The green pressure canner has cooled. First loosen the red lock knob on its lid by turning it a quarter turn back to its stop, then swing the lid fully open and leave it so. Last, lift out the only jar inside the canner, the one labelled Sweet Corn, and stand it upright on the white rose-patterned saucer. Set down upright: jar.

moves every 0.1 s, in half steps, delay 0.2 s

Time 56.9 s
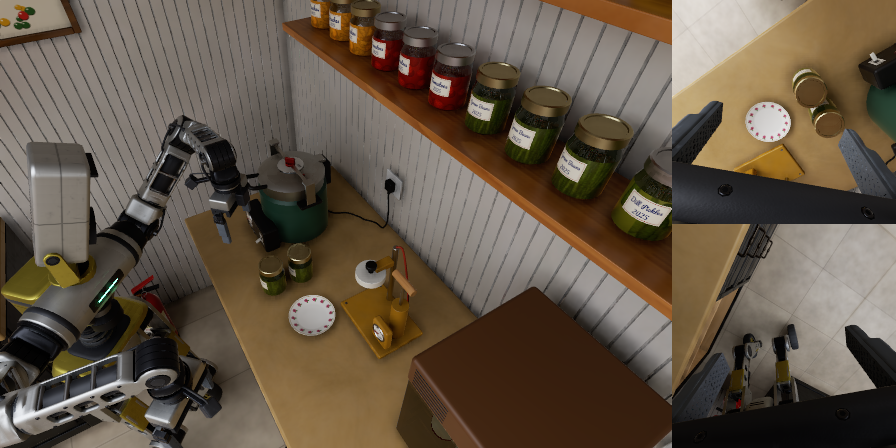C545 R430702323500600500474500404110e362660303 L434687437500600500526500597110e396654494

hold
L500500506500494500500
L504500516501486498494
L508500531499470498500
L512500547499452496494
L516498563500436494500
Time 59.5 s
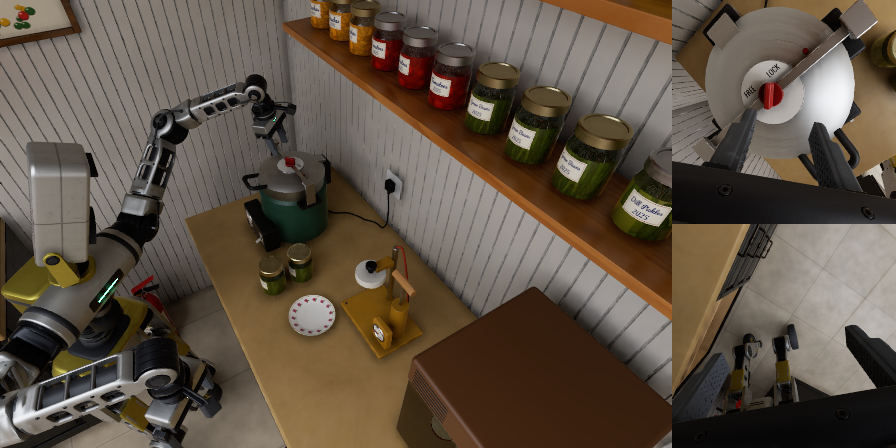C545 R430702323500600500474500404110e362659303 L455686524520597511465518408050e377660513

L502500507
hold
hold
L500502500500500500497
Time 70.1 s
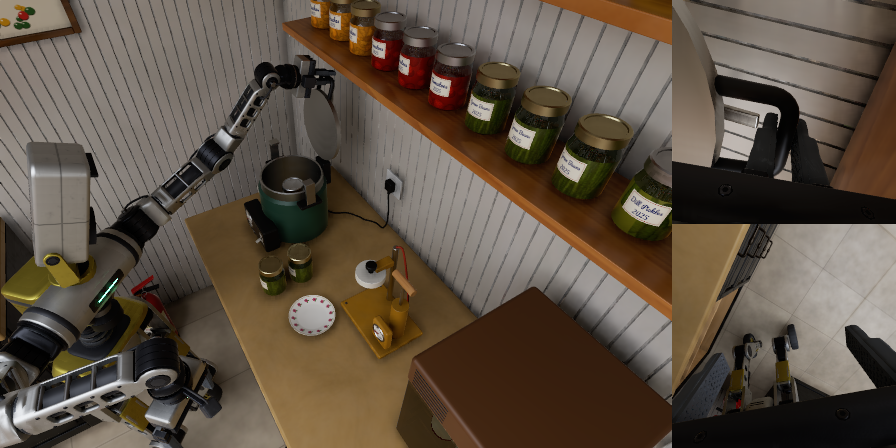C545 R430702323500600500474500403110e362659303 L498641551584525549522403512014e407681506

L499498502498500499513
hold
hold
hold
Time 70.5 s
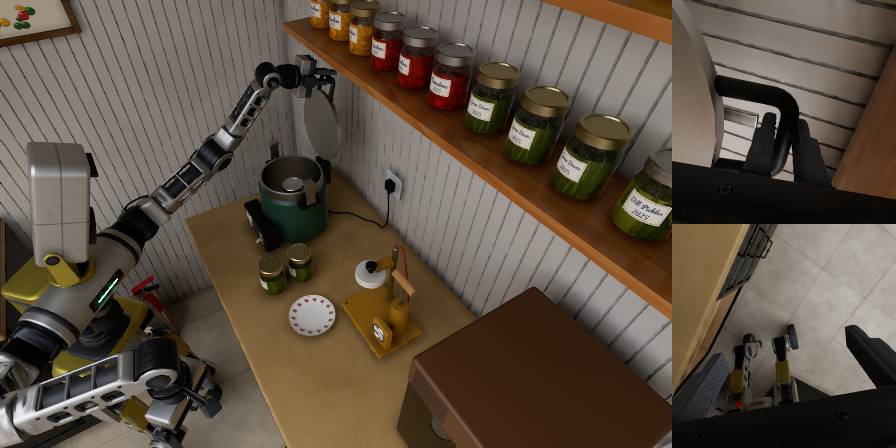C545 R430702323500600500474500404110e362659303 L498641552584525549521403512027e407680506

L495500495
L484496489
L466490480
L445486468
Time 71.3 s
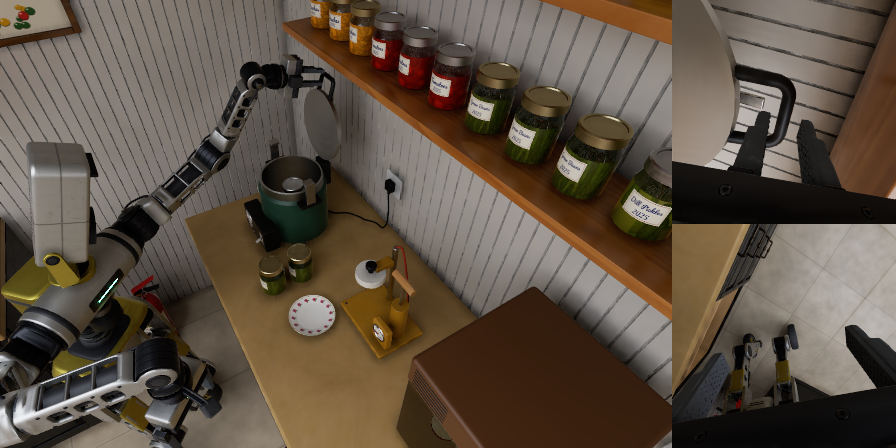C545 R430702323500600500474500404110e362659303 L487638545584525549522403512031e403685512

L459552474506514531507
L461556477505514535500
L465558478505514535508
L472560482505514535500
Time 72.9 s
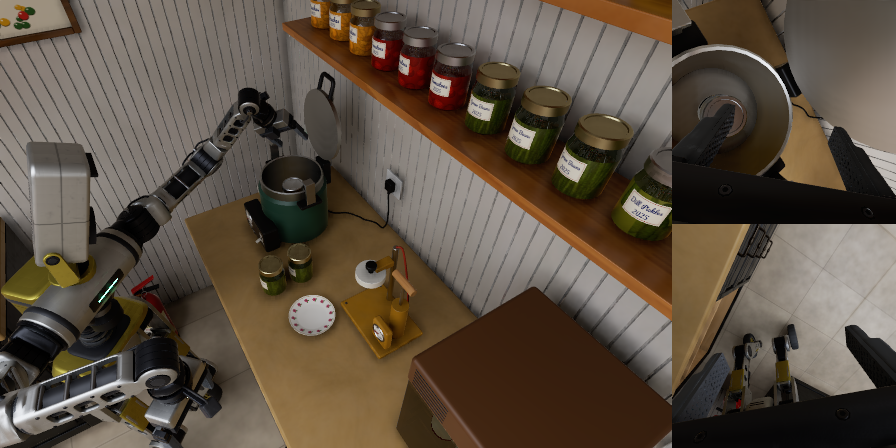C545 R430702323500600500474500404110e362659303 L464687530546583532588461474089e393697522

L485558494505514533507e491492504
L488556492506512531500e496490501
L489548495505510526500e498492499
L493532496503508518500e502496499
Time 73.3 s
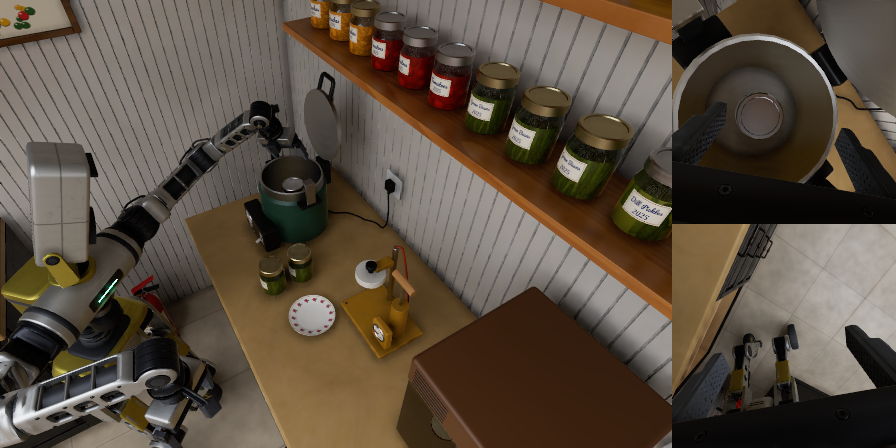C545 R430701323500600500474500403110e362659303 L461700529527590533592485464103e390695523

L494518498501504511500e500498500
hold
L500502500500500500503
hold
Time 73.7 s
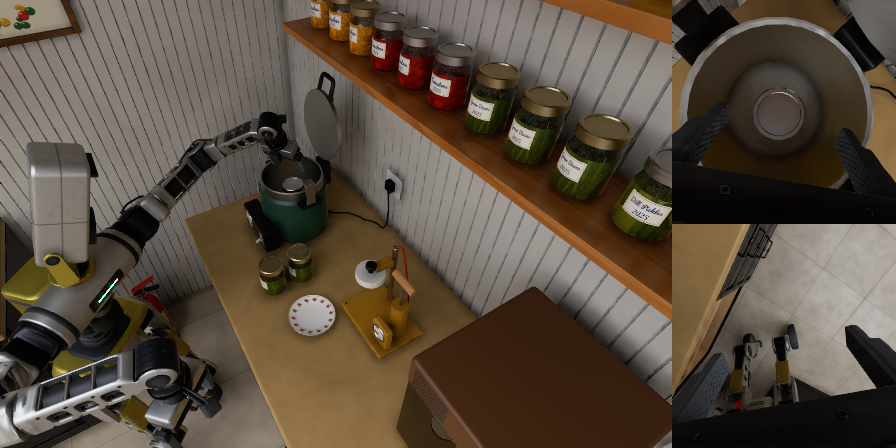C545 R430701323500600500474500403110e362659303 L459708528516593534591500458103e390694523

L500500500
hold
hold
L501514502
L503530505
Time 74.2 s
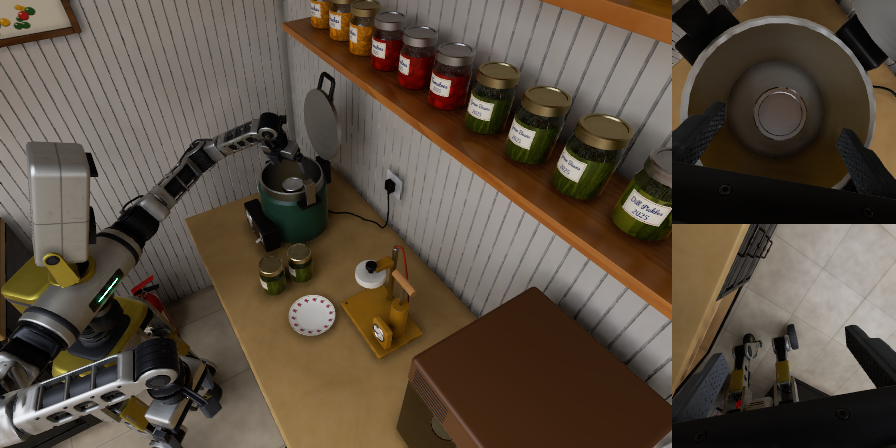C545 R430702323500600500474500404110e362659303 L459708528516593534591500458106e390694523

L504552507
L506566508
L504568507
L502564507
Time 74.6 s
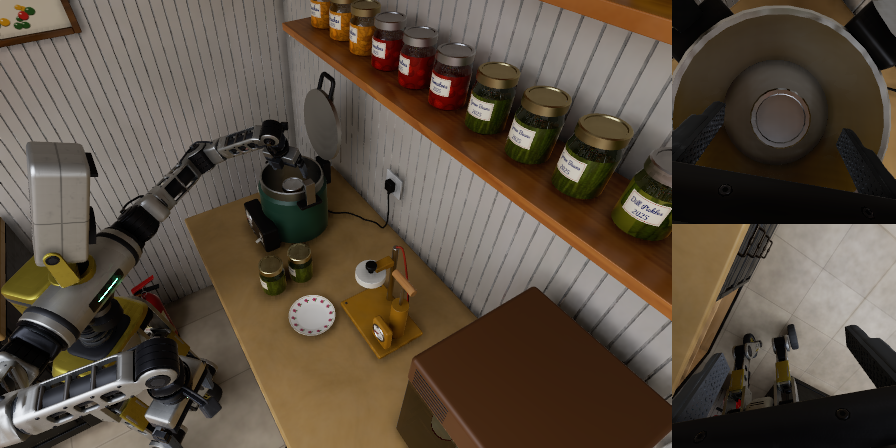C545 R430702323500600500474500404110e362659303 L460717529516593534591500458106e388696524

L501554504
L501542502
L500530500
L501518498
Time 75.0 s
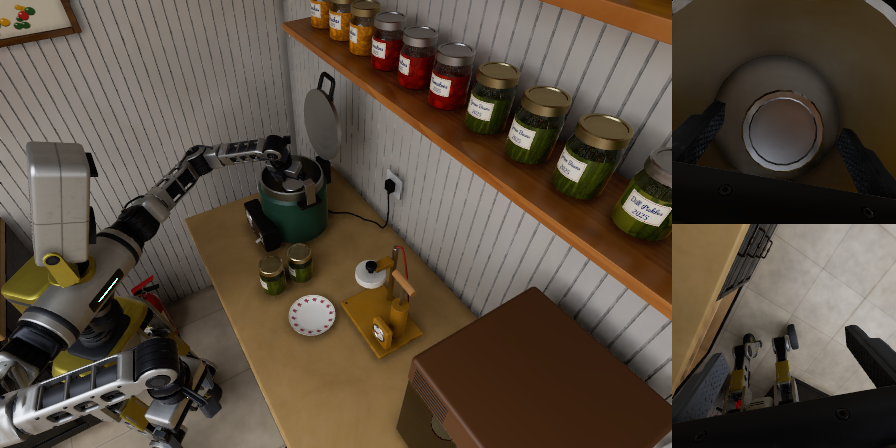C545 R430702323500600500474500404110e362659303 L461730530516593534591500458106e385701526

L500508500
L500502500
hold
L500500500500500500460
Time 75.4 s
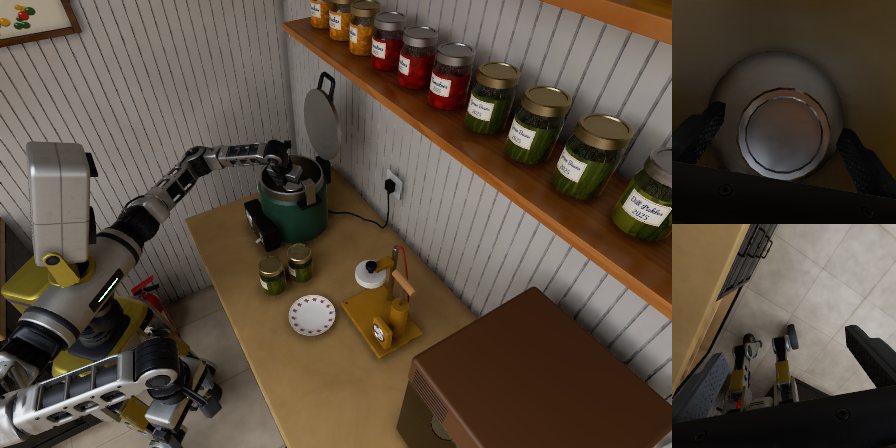C545 R430702323500600500474500404110e362659303 L461733530516593534591500458106e384702527

L500500500500500500460
L500500500500500500460
L500500500500500500490
L500500500500500500490
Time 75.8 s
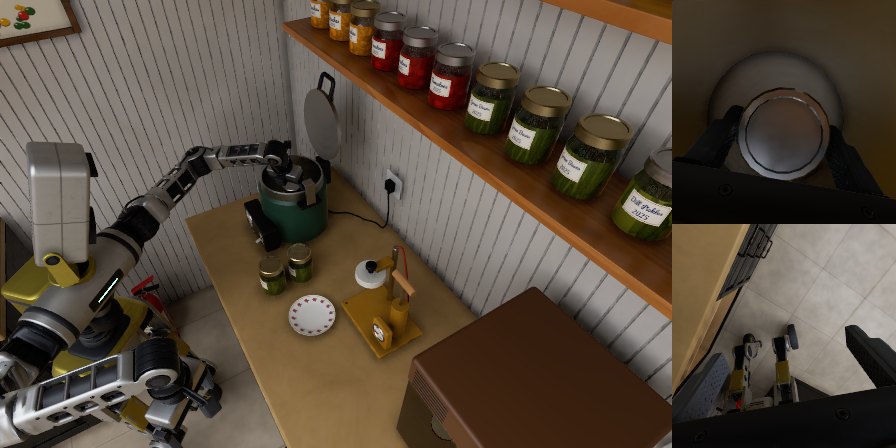C545 R430702323500600500474500404110e362659303 L461733530516593534591500458075e384702527

L500500500500500500490
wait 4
L500492500
L500482500
L500462500
L499442498
L499418496
L501404498
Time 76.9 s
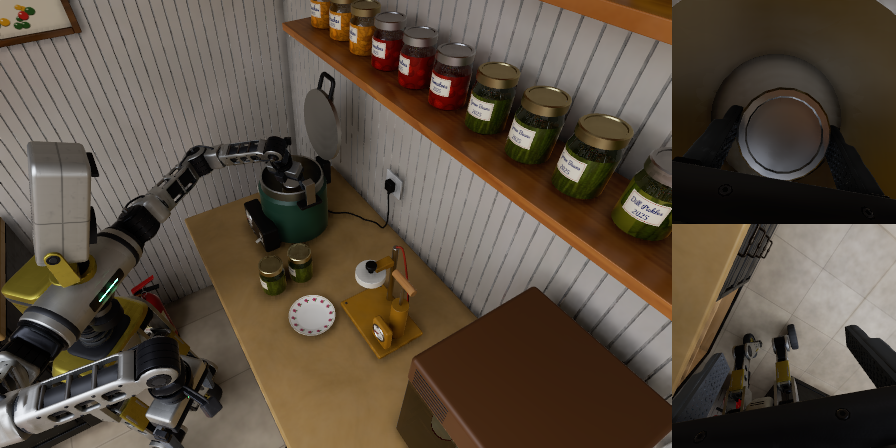C545 R430702323500600500474500404110e362659303 L461729531515593534591500458075e385701526

L501400498e524458482
L501400498e518448480
L500398494e513434477
L497400489500502500500e503426474
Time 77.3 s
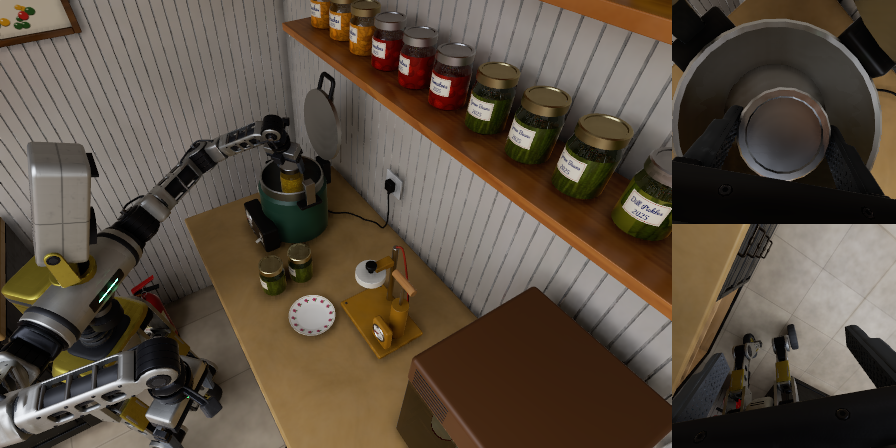C545 R430702323500600500474500404110e362660303 L461709531515593534591500458075e390695523

L490410475501504498500e494426476
L485428456501508498500e484436481
L479452434502514499500e478454490
L475474412500518500500e476468496
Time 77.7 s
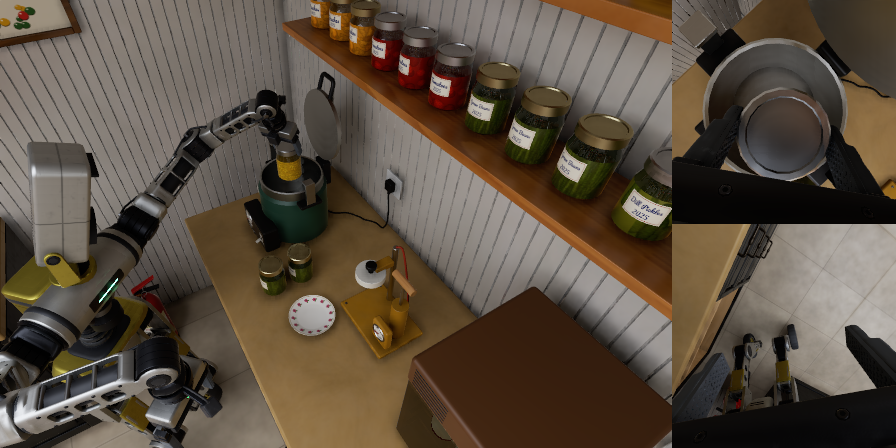C545 R430702323500600500474500404110e362660303 L460690526516593533590500456075e391679518

L472488399500520500500e482478497
L471494394500522500500e489482495
L481500395500524500500e505490491
L495504397500528500500
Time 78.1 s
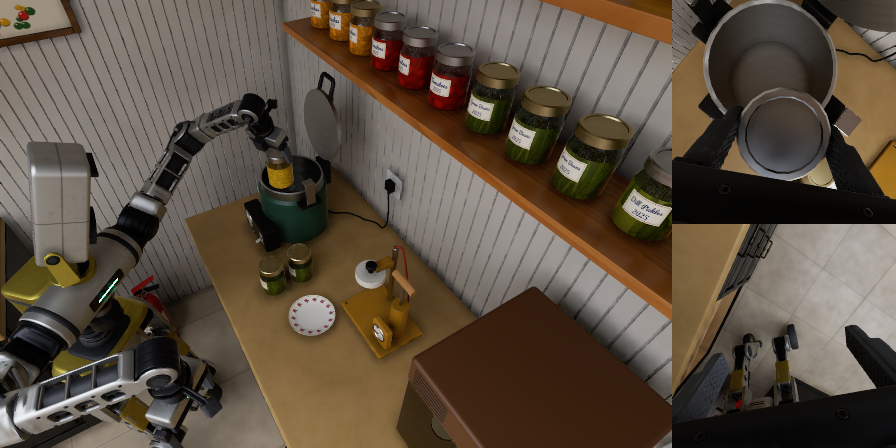C545 R430702323500600500474500404110e362659303 L454685507521593531583500444075e387672517

L511514401500532500500
L525520403500534500500
L535524404500536500500
L539528403500538500500
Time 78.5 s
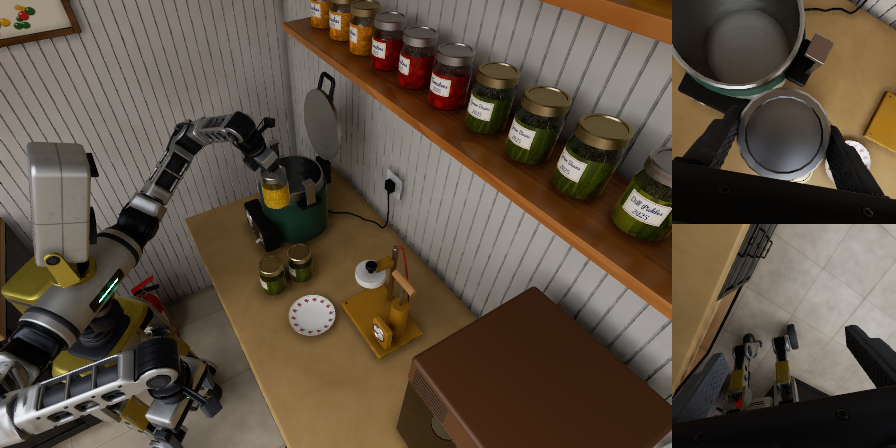C545 R430702323500600500474500404110e362660303 L454688486527593526569500427075e389669514

L539534403500538500500
L541536404499538498500e536490460
L542538402499538498500e536492458
L540540401500538500500e542496454
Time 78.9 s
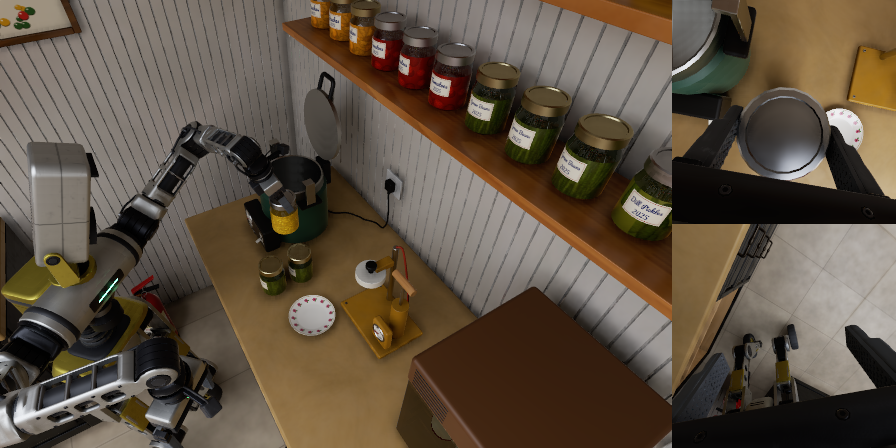C545 R430702323500600500474500404110e362660303 L463695465533593518546501411075e397666506

L539542403500538500500e542500452
L538546407498536499500e541506451
L536552415498532499500e539514455
L531564426499528498500e538520461
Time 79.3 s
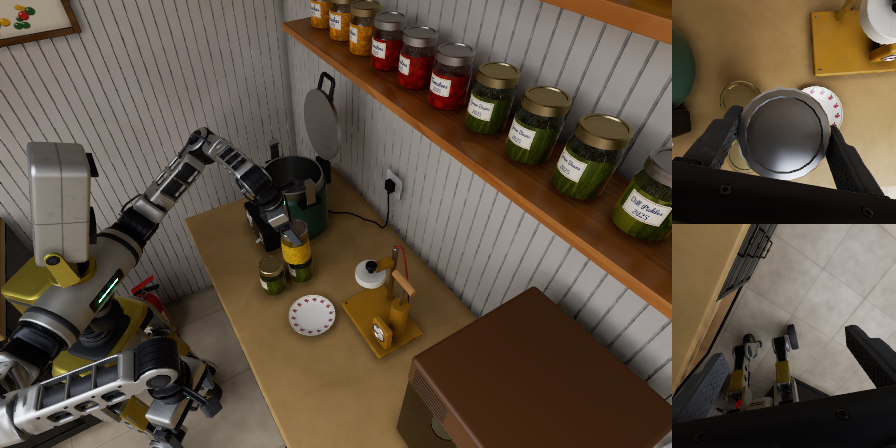C545 R430702323500600500474500404110e362659303 L472706444536593508520501402075e405665496

L525578440499524498500e535526472
L519588453500520500500e531532479
L515586463500518500500e528532481
L510578470498514499500e523532486
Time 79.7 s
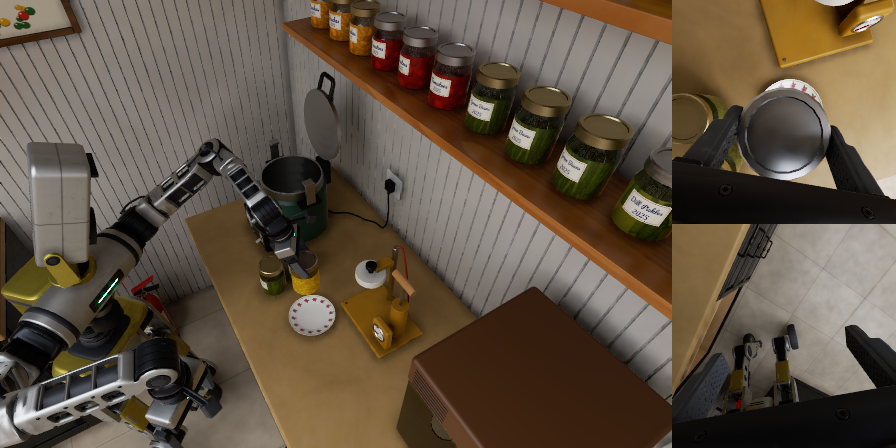C545 R430701323500600500474500403110e362660303 L478722429537593500500500400075e414669488

L508558477498510499500e518524488
L504536487500506500500
L502514492
L501504498
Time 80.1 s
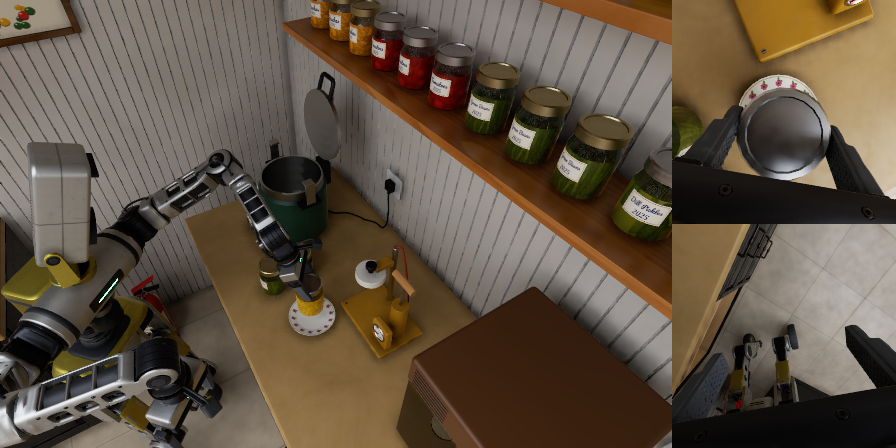C545 R430702323500600500474500403110e362660303 L480738423537593497490500400075e419676484

hold
hold
hold
hold
L498494499
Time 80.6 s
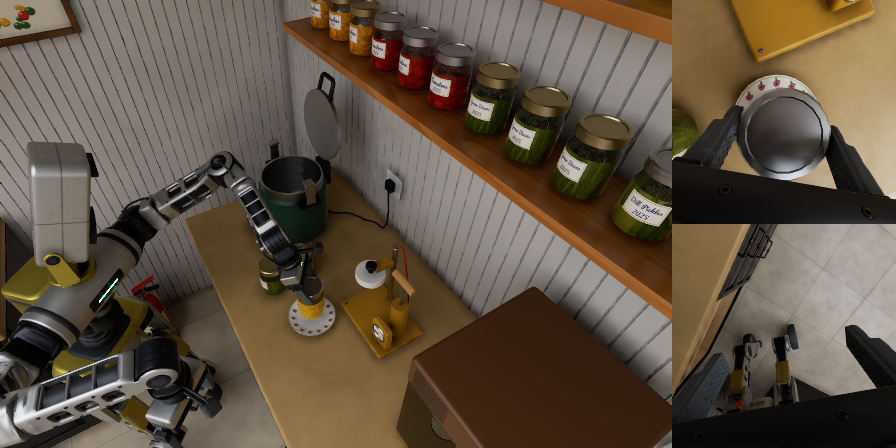C545 R430702323500600500474500404110e362659303 L480739423537593497490500400075e420677483

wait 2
L498502499
L498514501
L496528501
L496536499
L498530499
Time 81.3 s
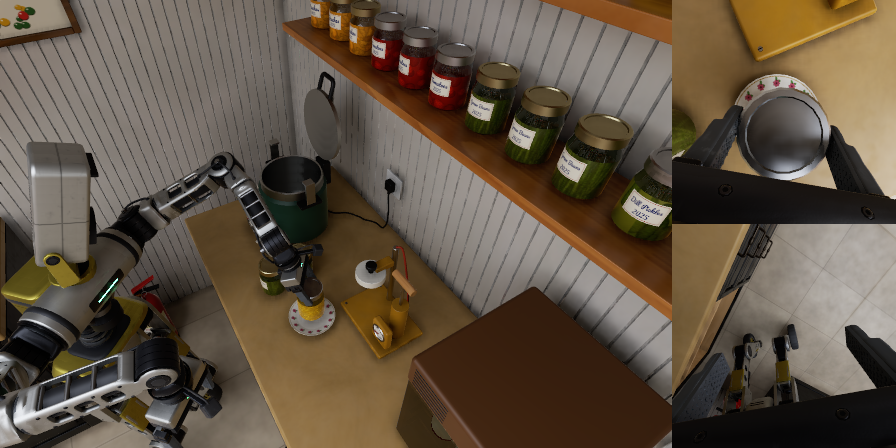C545 R430702323500600500474500404110e362659303 L480742423537593497490500400075e420678484

L498520499
L498510499
L498502499
hold
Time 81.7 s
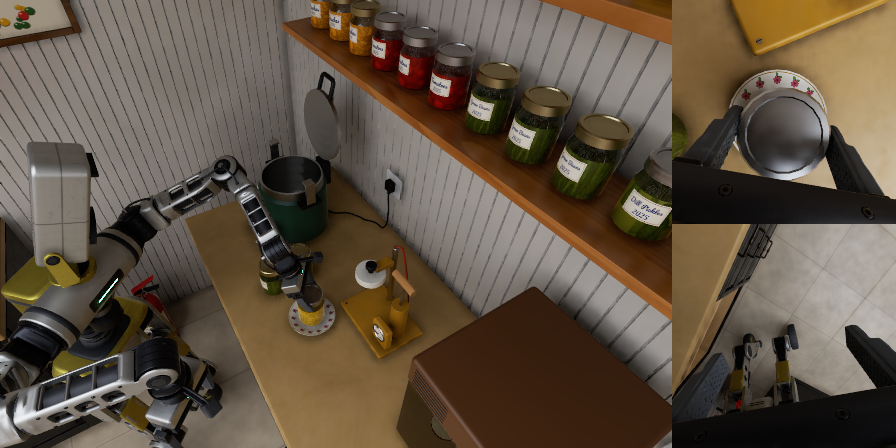C545 R430702323500600500474500404110e362659303 L480749423537593497490500400075e421680483

hold
L500502500500500500530
hold
hold
hold
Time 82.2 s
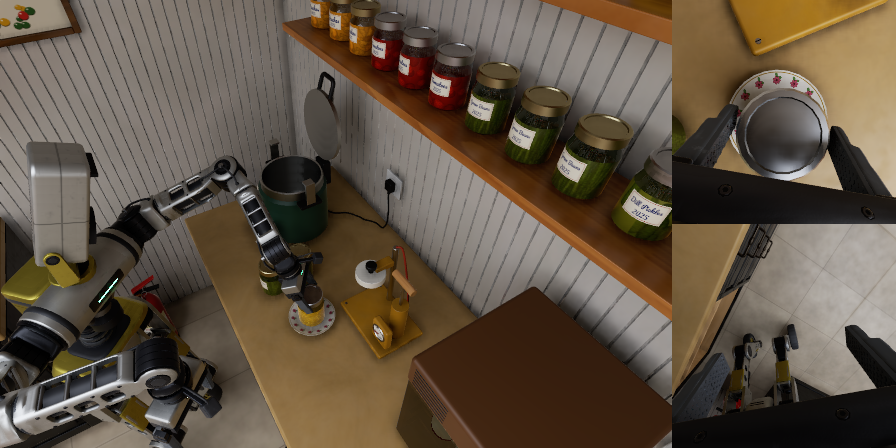C545 R430702323500600500474500404110e362659303 L480749423538593496490500401099e421681483

L498498501
L494488500
L491472502
L487456503
L481442501
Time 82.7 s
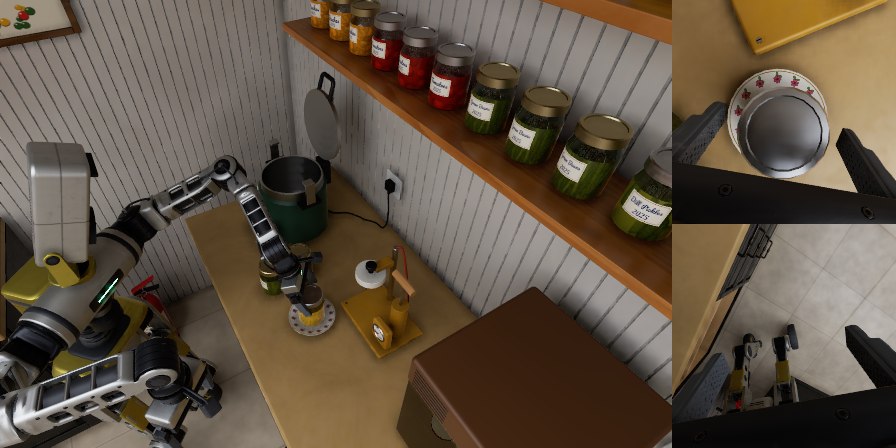C545 R430702323500600500474500404110e362659303 L480748423537593497490500400105e421680484

L477432502e480468511
L476428504e478466511
L474426503e478468511
L479436502e481476507
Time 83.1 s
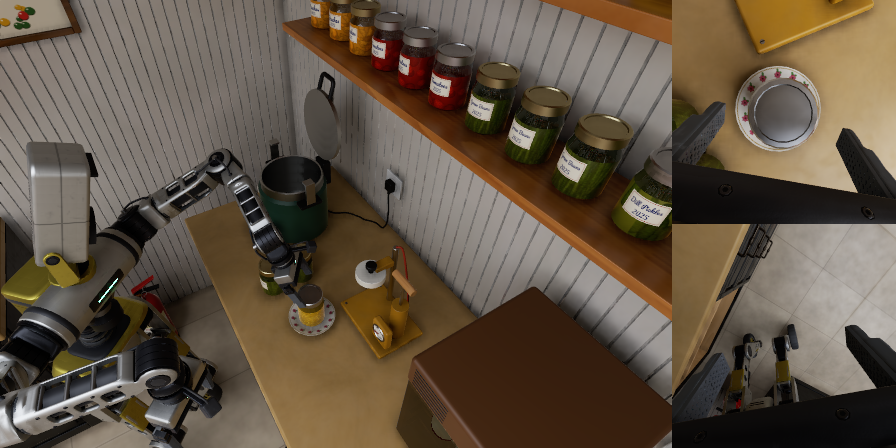C545 R430702323500600500474500404110e362659303 L476736423537593496490500401105e418675486

L485454502e486484504
L492474500e493490502
hold
hold
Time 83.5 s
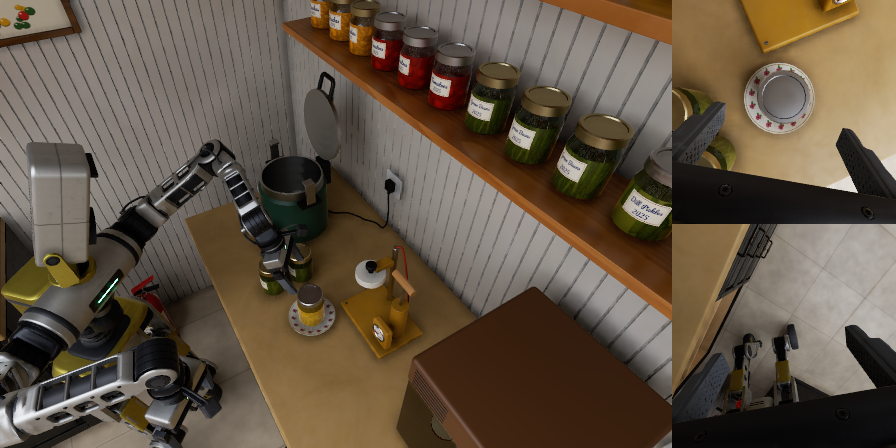C545 R430702323500600500474500404110e362660303 L471723424537593497490500401105e414670488

hold
L500500500
hold
hold
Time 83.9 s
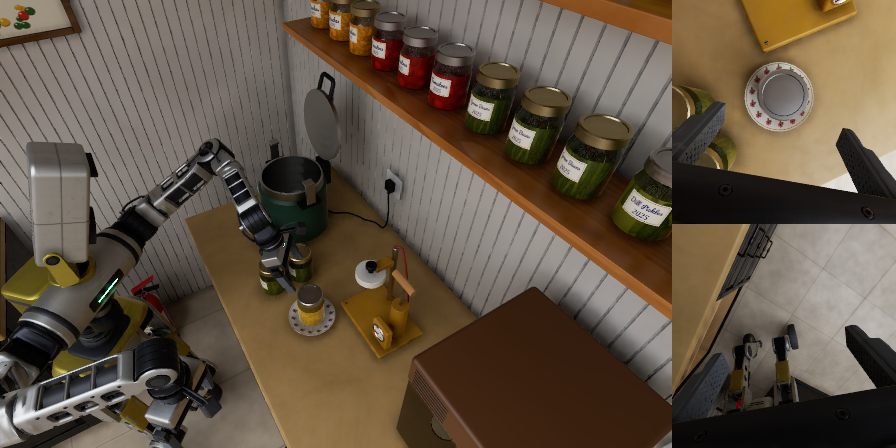C545 R430702323500600500474500404110e362659303 L471721424537593497490500401105e414669488

hold
hold
hold
hold
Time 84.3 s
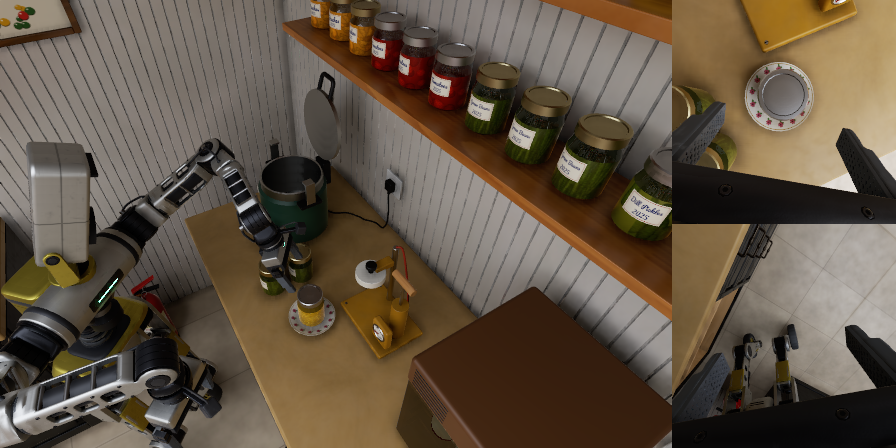C545 R430702323500600500474500404110e362659303 L471721424537593497490500401105e414669488

hold
hold
hold
hold
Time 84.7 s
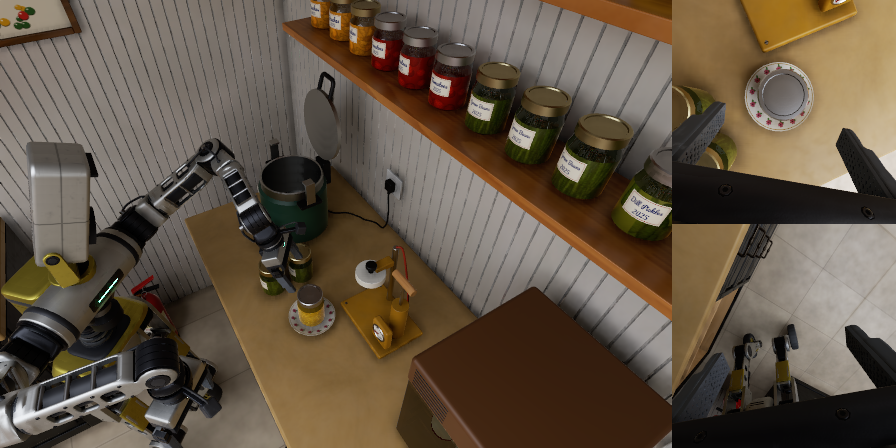C545 R430702323500600500474500404110e362659303 L471721424537593497490500401105e414669488

done
